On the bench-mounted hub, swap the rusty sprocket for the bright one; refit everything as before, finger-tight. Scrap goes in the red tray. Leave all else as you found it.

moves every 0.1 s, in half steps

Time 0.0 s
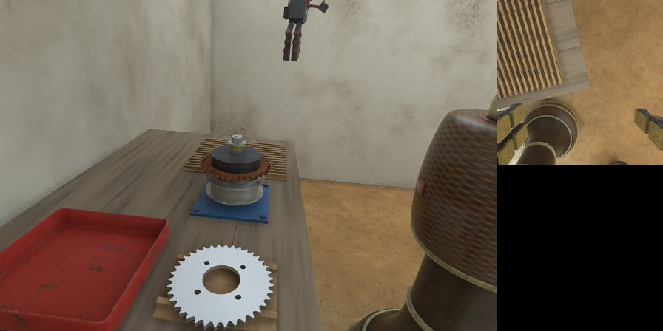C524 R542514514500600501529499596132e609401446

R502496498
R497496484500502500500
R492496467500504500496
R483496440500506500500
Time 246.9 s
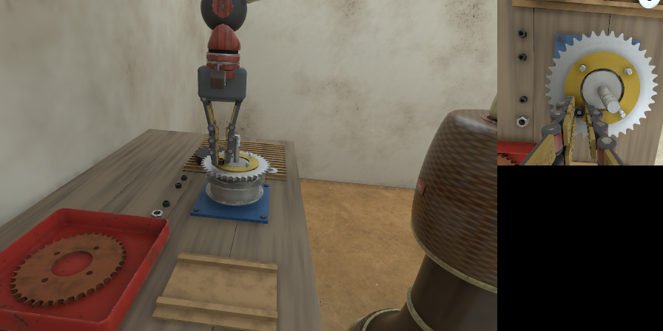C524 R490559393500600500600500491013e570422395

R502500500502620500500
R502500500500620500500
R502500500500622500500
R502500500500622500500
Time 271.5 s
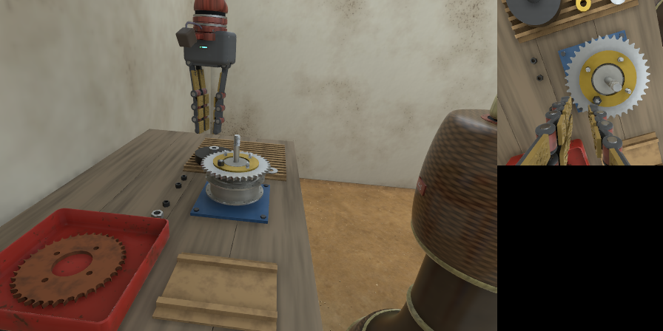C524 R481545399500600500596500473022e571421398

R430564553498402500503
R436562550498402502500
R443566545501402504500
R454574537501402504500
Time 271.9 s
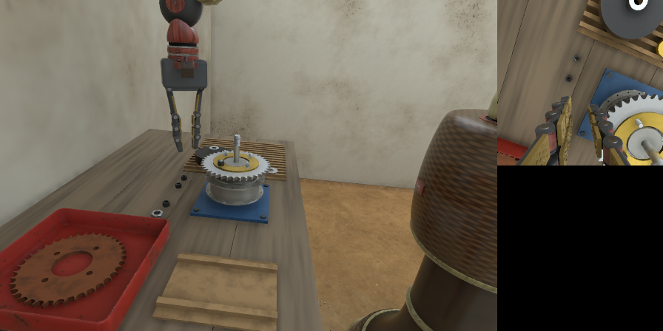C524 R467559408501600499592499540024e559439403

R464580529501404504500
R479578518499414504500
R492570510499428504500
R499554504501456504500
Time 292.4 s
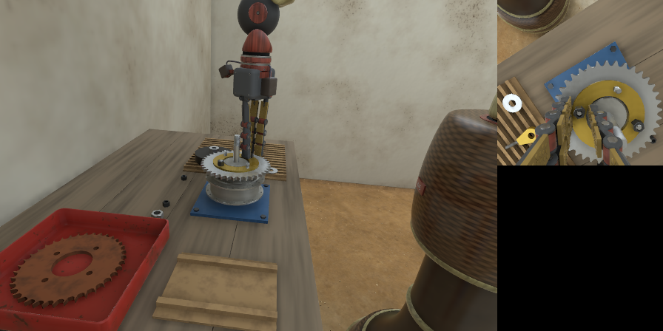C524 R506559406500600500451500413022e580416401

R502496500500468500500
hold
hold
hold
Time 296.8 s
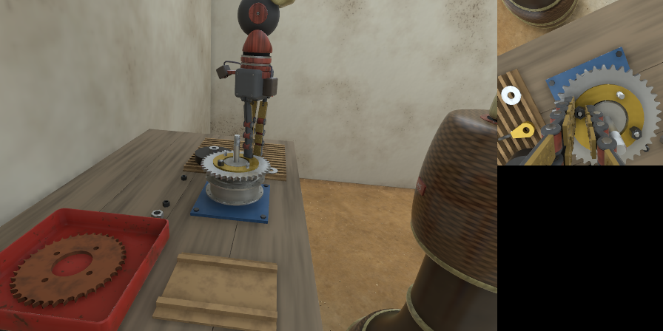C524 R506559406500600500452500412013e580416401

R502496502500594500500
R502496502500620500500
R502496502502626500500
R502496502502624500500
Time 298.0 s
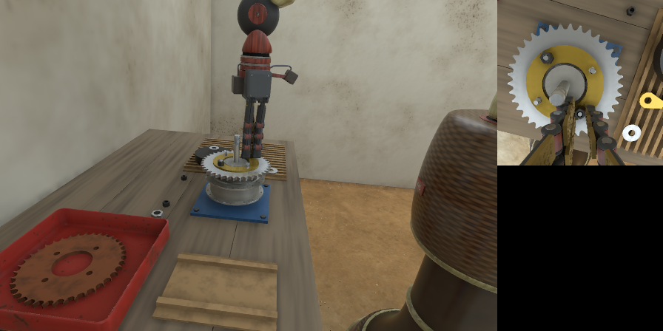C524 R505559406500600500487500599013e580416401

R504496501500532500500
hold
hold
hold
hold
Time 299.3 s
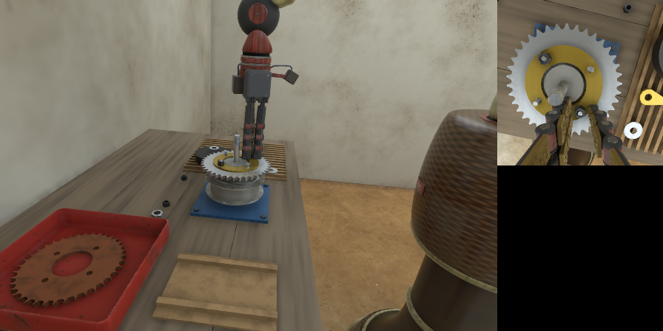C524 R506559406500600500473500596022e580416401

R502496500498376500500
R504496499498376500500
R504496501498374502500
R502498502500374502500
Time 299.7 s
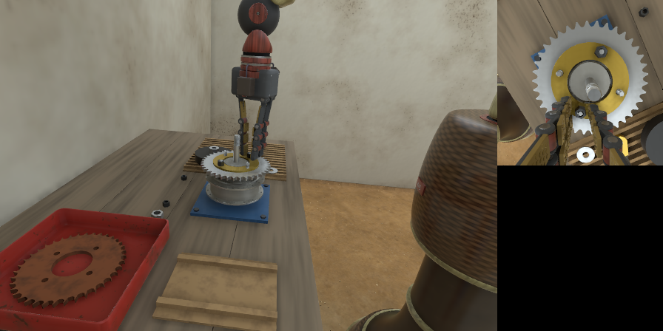C524 R506559406500600500409500541022e580416401

R502498502500374500500
R502496502500376500500
R502496502498376500500
R502496502498376500500
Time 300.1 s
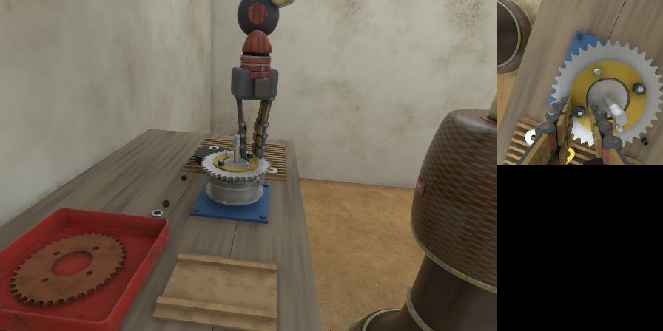C524 R506559406500600500410500457022e580416401

R502496500498374500500
R502496498498382502486
R502496500500424502500
R504496501500468500500
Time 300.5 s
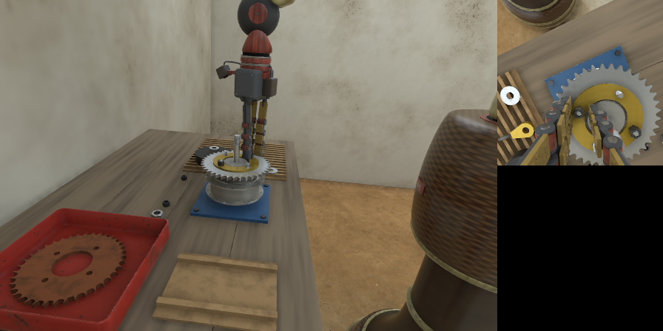C524 R505559406500600500455500411022e580416401

R502496502
hold
Re488500502
hold
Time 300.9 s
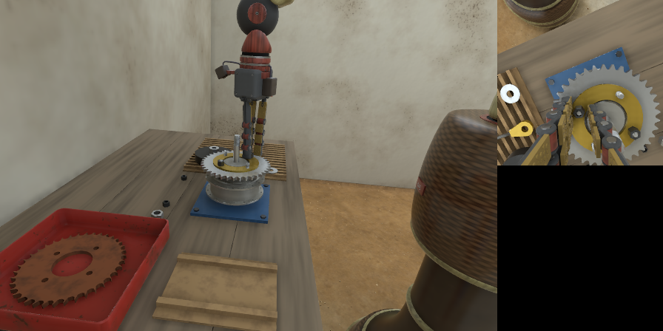C524 R506559406500600500456500410018e580416401

hold
hold
hold
R502496500500508502500
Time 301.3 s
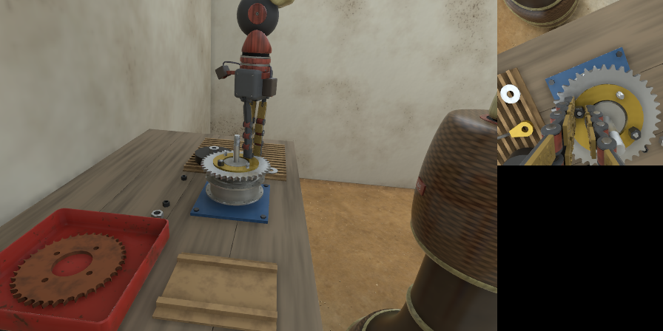C524 R506560406500600500456500410013e580416401

R502496500500548500500
R502496502500594500500
R502496502500620500500
R502496502500626500500
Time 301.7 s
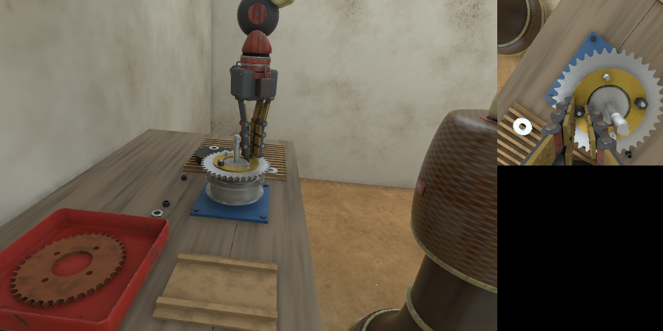C524 R505560406500600500411500454013e580416401

R502496502500624500500
R502496502502624500500
R502496502502626500500
R502496502500626500500
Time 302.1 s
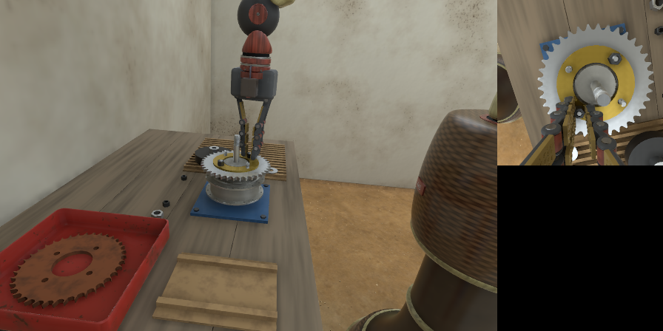C524 R505560406500600501408500539013e580416401

R502496502498626500500
R502496502500626500500
R502496502500626500500
R502496502500616500510
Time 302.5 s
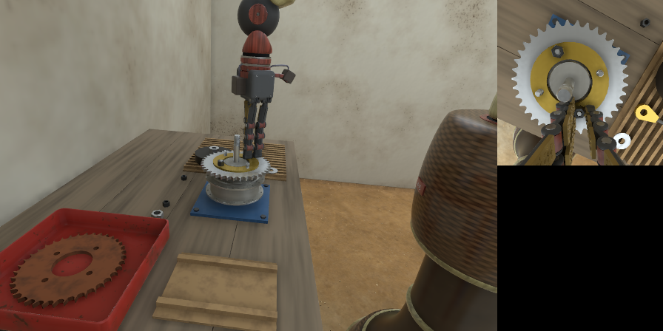C524 R506560406500600500470500595013e580416401

R502496502500576500509
R502496502500532500500
hold
hold
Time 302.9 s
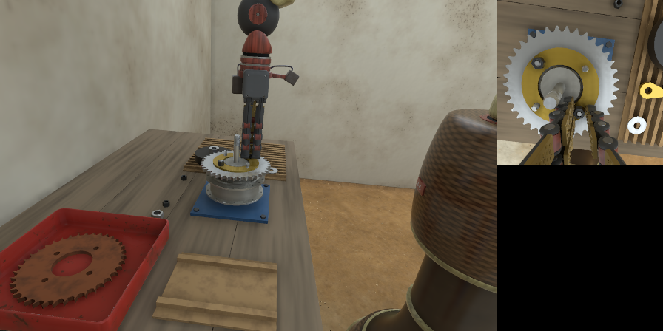C524 R505560406500600500493500600018e580416402

hold
R504496501500492500500
R504496501498452500500
R504496501498406500500
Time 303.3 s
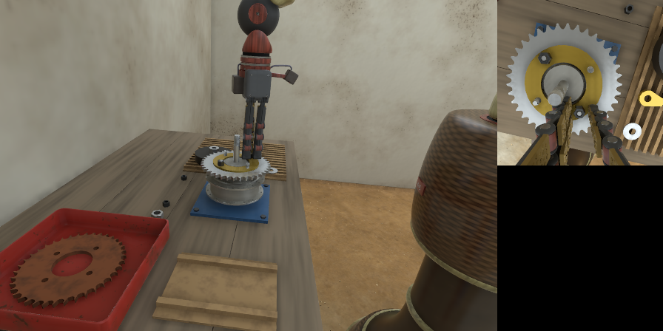C524 R506559406500600500473500596022e580416402

R502498502498380500500
R502498502500376502500
R502496502500376502500
R502496500500374500500
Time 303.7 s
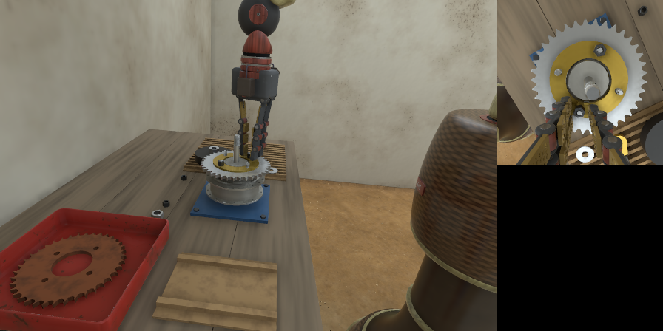C524 R506559407500600500409500542022e580416402

R502496500500374500500
R502498502498374500500
R502496502498376500500
R502496502498376500500
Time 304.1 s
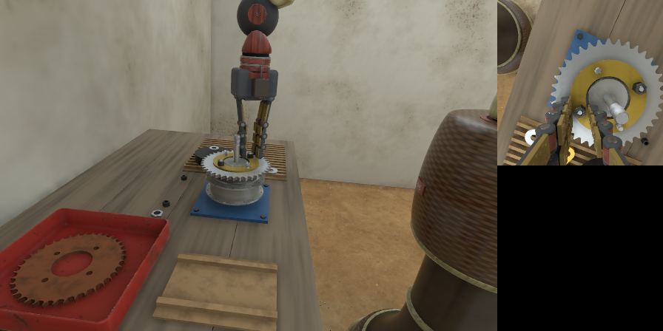C524 R506560406500600500410500457022e580416402

R502496500498374502500
R502496500498382502478
R502496500500424502500
R502496502500468500500
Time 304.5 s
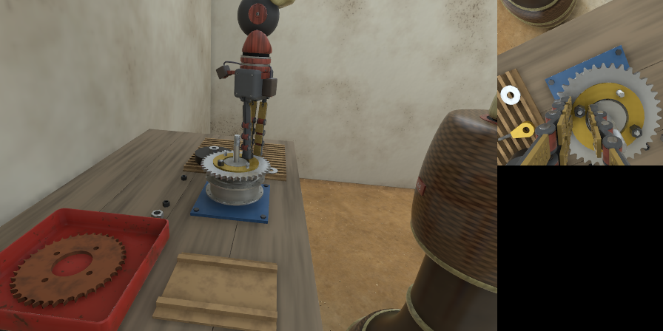C524 R505560406500600500455500411022e580416402

hold
hold
hold
hold
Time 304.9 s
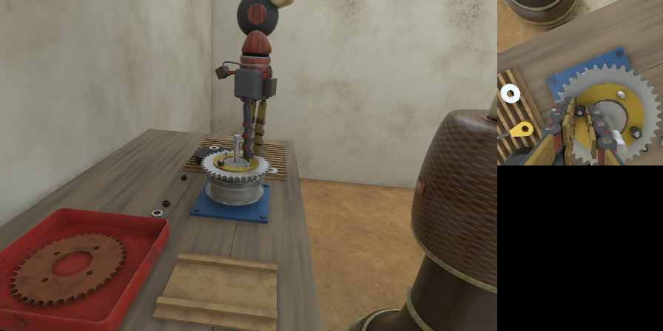C524 R505560406500600500456500410013e580416402

hold
hold
hold
hold
hold
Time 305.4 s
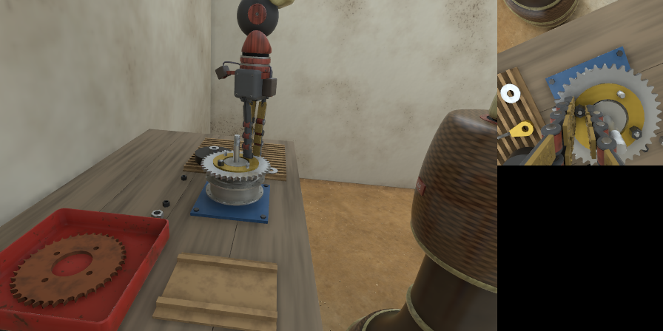C524 R505560406500600500456500410013e580416402

R502496502500542500500
R502496502500582500500
R502496502500604500500
R502496502502606500500
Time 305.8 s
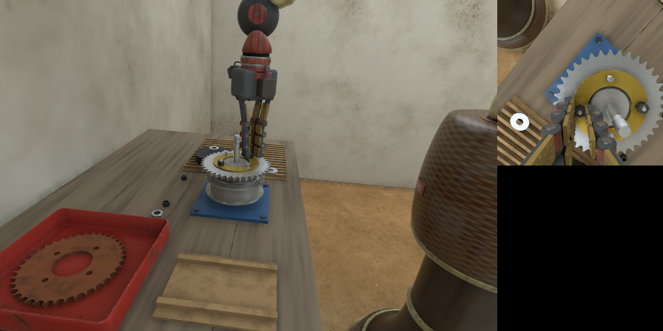C524 R506560406500600500416500446013e580416402

R502496502502606500500
R502496502502606500500
R504496501500606500500
R504496501500602500500
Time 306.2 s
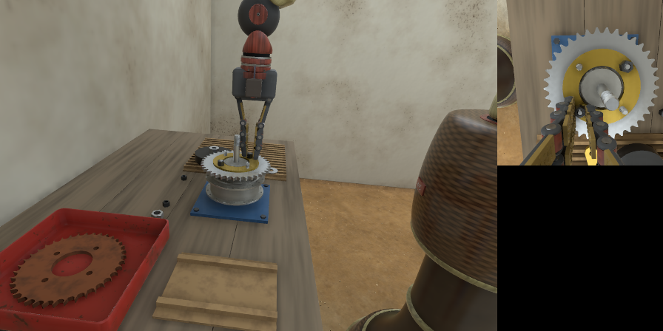C524 R506560406500600500401500517013e580416402

R504496501500582500500
R502496502500558500500
R502496502500544500500
R502496502500540500500
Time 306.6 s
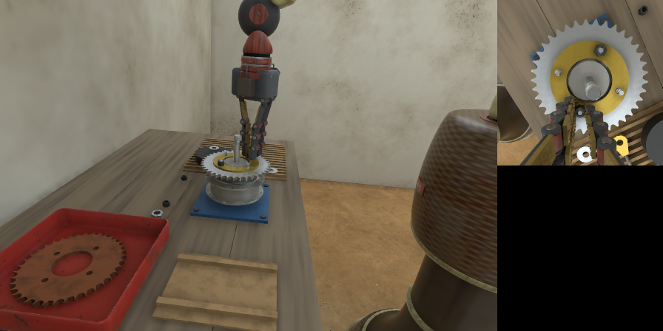C524 R506560406500600500416500555013e580416402

R502496502500540500500
R502496502500540500500
R502496502500540500500
R502496502500540500500
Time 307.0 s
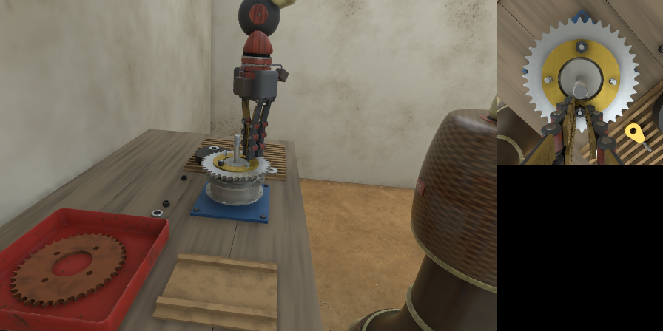C524 R506560406500600500435500576013e580416402

R502496502500540500500
R502496500500540500500
R502496502500494500500
hold
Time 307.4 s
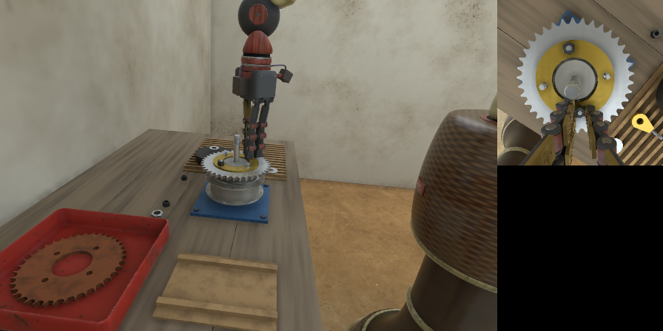C524 R506560406500600500442500582013e580416402

hold
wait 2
R504496501500498500510
R504496501500500500509
hold
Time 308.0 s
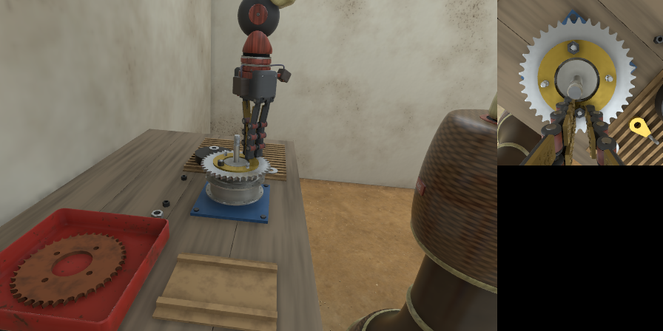C524 R506560406500600500441500581014e580416402

hold
hold
hold
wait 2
R502478502
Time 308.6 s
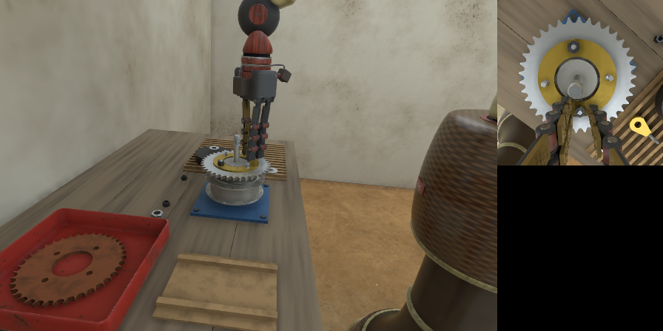C524 R506560406500600500441500581022e580416402

R502456502
R502424502
R500408500500496500500
R483404495500478500500
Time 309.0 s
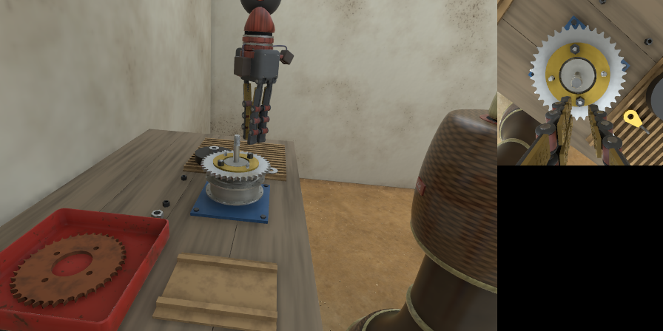C524 R506547406500600500440500580022e586409401

R461420487498458500500
R433466475498448500500
R413514469500450500500
R404546464500452498500
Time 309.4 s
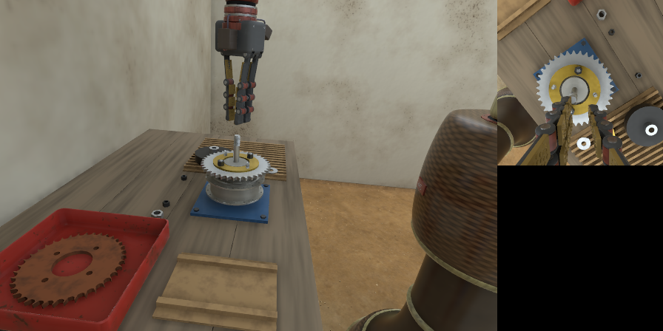C524 R494539402500600500419500558022e581412399

R402548464500454500500
R407546466498454502500
R411546465499454504500
R415556468499450504500
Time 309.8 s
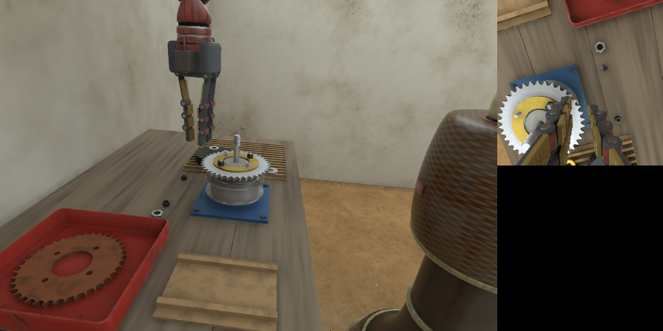C524 R474549395501600500404501529022e566429396

R424572471501448504500
R437588477498448502500
R454596484498448502500
R474590492499456504500
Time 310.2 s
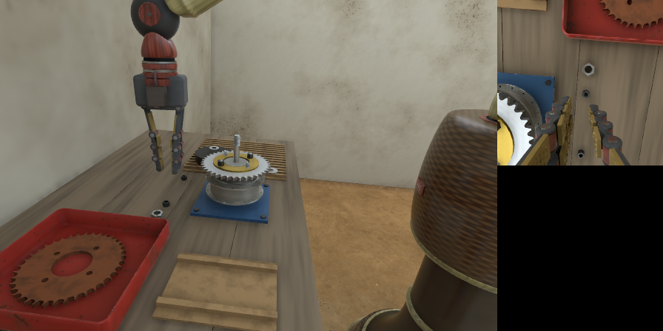C524 R460566390502600500400502494022e554450393

R491576497499466504500
R500556500499480504500
R504540501
R504520501
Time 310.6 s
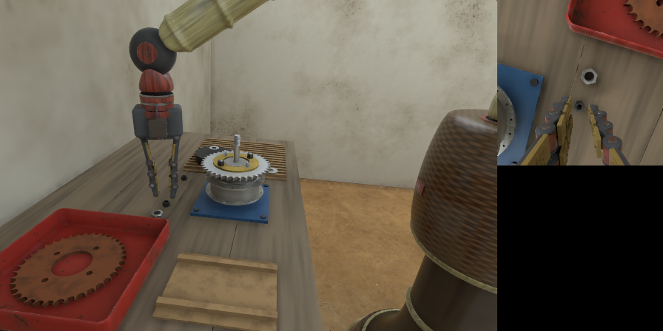C524 R458579389500600500403500477022e552459393

hold
hold
hold
R503504504
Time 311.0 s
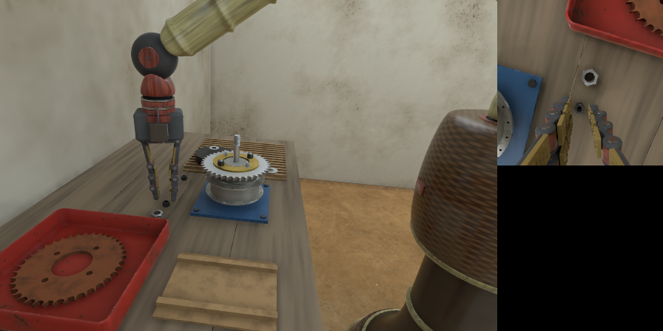C524 R459580389500600500403500478022e552460393

R503512506502498500500
R503516504
R502512502
R502508500
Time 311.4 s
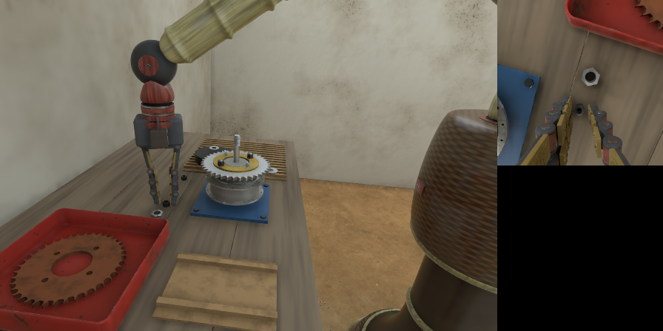C524 R458584390500600501403500477022e551463393

R504506501
hold
hold
R502496502498500502487
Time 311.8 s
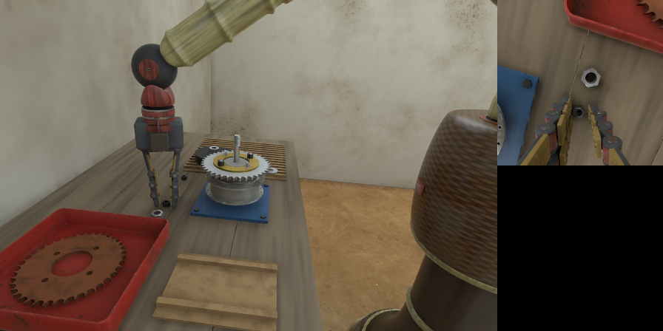C524 R458585390500600501403500477022e551463393

hold
hold
hold
hold
